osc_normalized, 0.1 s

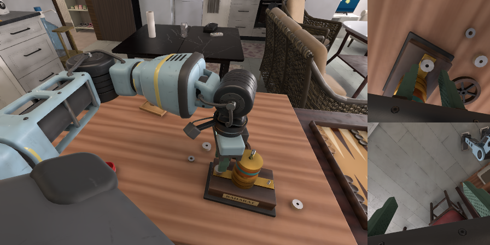R 14 -527 1052, 0 0 -100, 0 100 0, 110. L 464 155 906, 1 -1 -100, 76 65 0, 34. Base. Head 40 42. Camera 187 53 1292, 57 47 -67, 64 -77 0

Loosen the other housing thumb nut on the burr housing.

[0.000, 0.000, 0.000, 0.000, 0.000, 0.000, -1.00, -0.007, -0.006, -0.048, 0.000, 0.000, 0.000, 0.38, 0.000, 0.000, 0.000, 0.000, 0.000]
